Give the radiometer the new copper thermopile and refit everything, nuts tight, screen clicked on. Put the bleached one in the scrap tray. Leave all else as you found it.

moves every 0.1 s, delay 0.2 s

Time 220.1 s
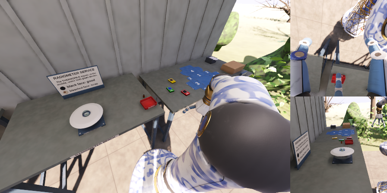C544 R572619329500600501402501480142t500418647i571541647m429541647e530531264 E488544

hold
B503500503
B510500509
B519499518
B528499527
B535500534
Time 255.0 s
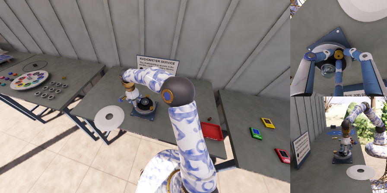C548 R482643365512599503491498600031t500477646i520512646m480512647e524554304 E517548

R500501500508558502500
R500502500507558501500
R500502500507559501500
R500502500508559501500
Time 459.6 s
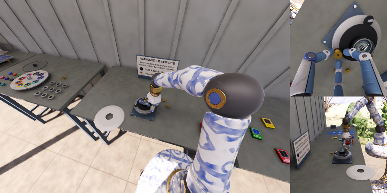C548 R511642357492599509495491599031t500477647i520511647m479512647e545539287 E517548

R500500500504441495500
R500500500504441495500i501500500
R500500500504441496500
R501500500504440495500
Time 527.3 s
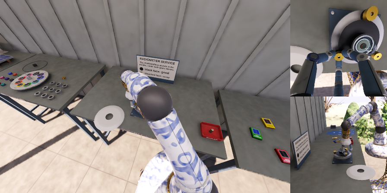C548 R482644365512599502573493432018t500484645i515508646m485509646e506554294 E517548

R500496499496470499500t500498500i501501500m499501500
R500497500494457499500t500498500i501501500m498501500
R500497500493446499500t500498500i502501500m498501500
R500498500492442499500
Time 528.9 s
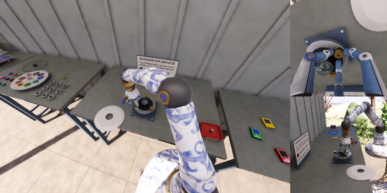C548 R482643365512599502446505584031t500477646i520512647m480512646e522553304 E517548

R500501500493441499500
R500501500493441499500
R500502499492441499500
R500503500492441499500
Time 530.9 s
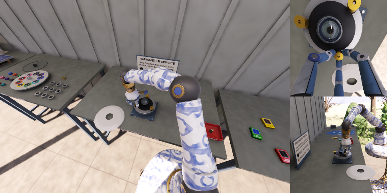C548 R482644365512599503446509416021t500482648i517509647m484510648e532558311 E517548

R500500500508560501500i483492490
R500499500508560501500i483493491
R499499500508559501500i483494491m516489490
R499499500508559501500t500514493
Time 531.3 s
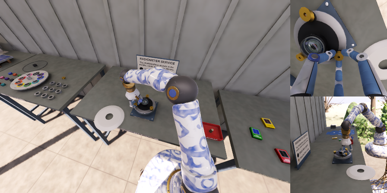C548 R483644365512599502401512499018t500483647i516507646m486509647e527556307 E517548

R499499501508559501500m516488490
R500499501508559501500
R500499501508560501500i483496492
R500499501508560501500
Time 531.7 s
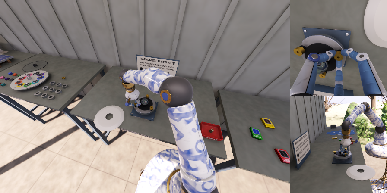C548 R483645365512599502429507570018t500483647i515506646m486510647e523554304 E517548

R500498501509559501500
R500498501509559501500i483496492m517487489
R501498501508559501500
R501498501508559501500
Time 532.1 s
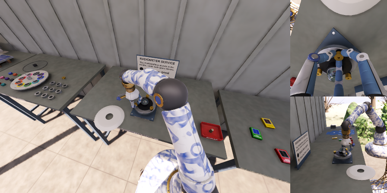C548 R482645365512599502521496598018t500484646i515507646m485510647e518553301 E517548

R501498501508559501500
R501498500508560500500
R501498500508560500500
R501498500508558500500t500512495i482495491m517485488
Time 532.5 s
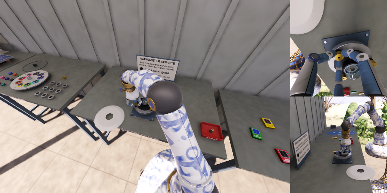C548 R482645365511599502589489545018t500484646i515508646m485510648e513553298 E517548

R501498500508559501500
R501499499508555500500
R501499499505535500500
R500499499502513500500m518488489
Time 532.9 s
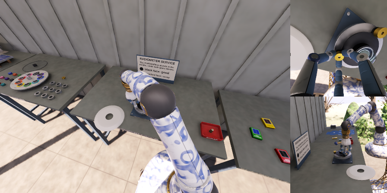C548 R482645365512599502595490469018t500484646i515509647m485510647e508553295 E517548

hold
Rt500508497i487495494m513492493
Rt500506498i490496496m510494495
R500498499499498499500t500502499i497499498m504498498
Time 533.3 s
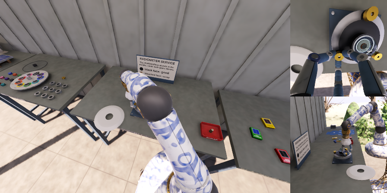C548 R482645365511599503573494432018t500484646i515510647m484508647e506554294 E517548

R500498499499494499500t500500499i500500499m499500500
R500497500498484499500t500499499i501501499
R501496500496472499500t500498500m498501500
R501497500494458499500t500498500i501501500m498502500
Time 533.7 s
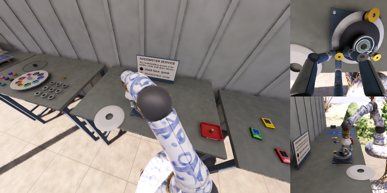C548 R482644365512599503578492438022t500483647i516511647m483508647e506554294 E517548

R501497500493448499500t500495500i504502500m496503499
R500497500493444499500i504501500m497503499
R500498500493443499500m498502500
R500499500492443499500m500501500
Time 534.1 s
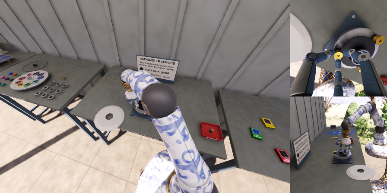C548 R482643365513599502599488489026t500480647i517512647m481510647e510553296 E517548

R500500500492442499500
R500500500492442499500
R500500499492443499500i500499500
R500500500492443499500
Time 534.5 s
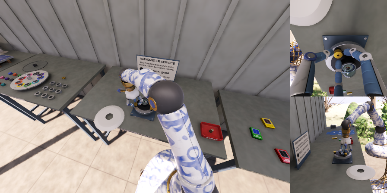C548 R482643365512599503564490576031t500477646i520512647m479512647e514552298 E517548

R501500500492442499500
R501500500492442499500e514502509
R500500500493442499500
R500500500493443499500
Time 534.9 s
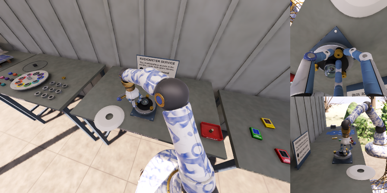C548 R482643365512599502483500599031t500477646i521512647m479512647e519553301 E517548

R500500500492442499500
R500500500492443499500
R500500500492443499500
R500500499493442499500
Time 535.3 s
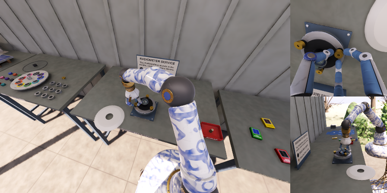C548 R482643365512599503420508560031t500477646i520511647m479512647e524554305 E517548

R500500500493442499500
R500500500492442498500
R500500500492443498500
R500501500493442499500
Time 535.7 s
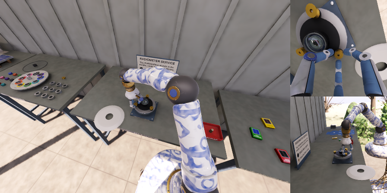C548 R482643365512599503403512477031t500477646i520511647m479512647e529555308 E517548

R501502499493442499500
R501502500492443499500
R500502500492443499500
R500503500493443499500
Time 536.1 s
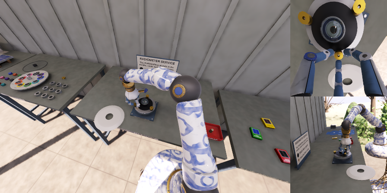C548 R483643365512599503465507406031t500477646i520511647m479512647e533558311 E517548

R500503500493446499500
R500502500496467499500e507508507
R500500500499488500500
hold
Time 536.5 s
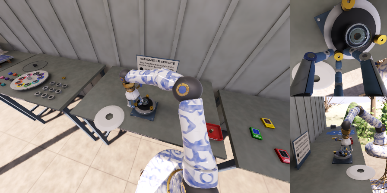C548 R483644365512599502542497410031t500477646i520511647m479512647e537561315 E517548

hold
R500500500500503500500t500502500i497499500m503499500
R500500500500506500500t500508500i492496500m508496500
R500500500502516500500t500502500i496498499m504498499
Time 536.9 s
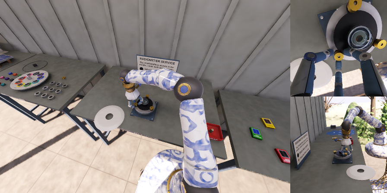C548 R483644365512599503546497411031t500477646i520511647m479512647e538562315 E517548

R500500500504529501500t500511496i486492493m514492493
R500500500506542501500t500518490i476486484m523486484
R500499500507552501500t500524486i469483477m530481477
R500499500507557501500i471484478
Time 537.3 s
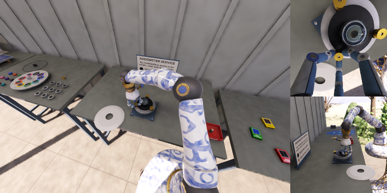C548 R483644365512599502516501401020t500483646i516508646m485510646e537561314 E517548

R500498500507557501500m527481479
R500498501508557501500
R500498500508557501500i471485479
R500498500508557501500
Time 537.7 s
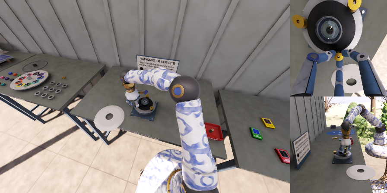C548 R483645365512599502438509422017t500483645i515507645m487510645e532558311 E517548

R500498500507557501500
R500498500508558501500
R500498501508557501500t500523486i472486481m525481480
R501498500508557501500
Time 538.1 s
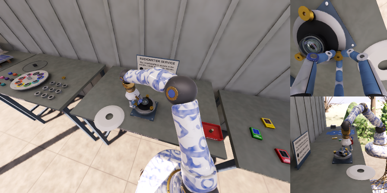C548 R482645365512599502401512498017t500483646i514507645m487510645e528556308 E517548

R501498500508557501500
R501498500508557501500
R501498500507555500500i474485482m526481479
R501498500506547500500
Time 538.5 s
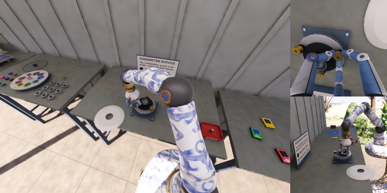C548 R482645365511599503433506574017t500483646i513508644m486509645e523554304 E517548

R500498500505537500500
R500498500504533500500
R501498500504532500500
R501498500505531500500
